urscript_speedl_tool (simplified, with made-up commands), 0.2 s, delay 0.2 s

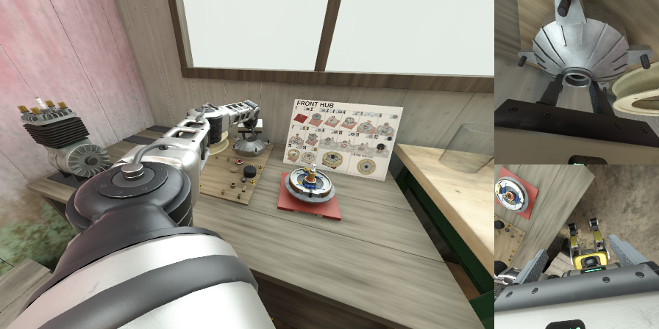R 246 -38 85, 0 100 0, 51 0 -86, 110. L 15 366 784, 1 83 56, -100 0 3, 48. Base. Head 60 35. Camera 450, 0 57 82, 100 0 0

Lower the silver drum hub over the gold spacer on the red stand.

right: speedl(in_tool([0.000, 0.000, 0.000, 0.00, 0.00, 0.00]), a=5)
right: rq_move(0)
left: speedl(in_tool([-0.028, 0.000, -0.040, 0.00, 0.00, 0.00]), a=5)
left: rq_move(166)
set_base([0.000, 0.000, 0.00])
set_head([0.00, 0.00])
